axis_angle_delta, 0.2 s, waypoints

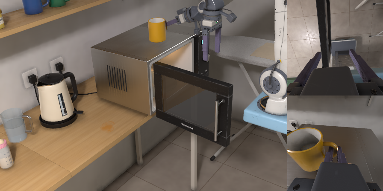R 927 -69 1233, 91 2 -42, 1 -100 -3, 11. L 565 134 1232, 0 0 -100, 0 -100 0, 80. Camera -56 1277 1765, 57 -67 -48, -78 -62 -7

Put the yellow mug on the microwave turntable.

right position: -7.2 -0.6 0.0; rotation: 0.33 0.78 0.53 0.5; gripper: 0.0
left position: 0.0 0.0 0.0; rotation: 0.11 -0.99 -0.01 0.1
